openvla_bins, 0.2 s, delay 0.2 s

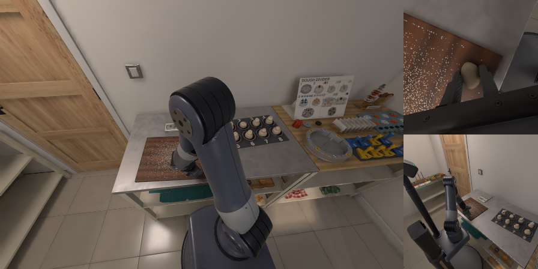R -22 194 730, 29 41 86, 69 54 -49, 31. Base. Head -10 48. Camera 707, 0 -67 -74

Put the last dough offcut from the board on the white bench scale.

126 111 116 128 127 126 69 128 128 128 128 128
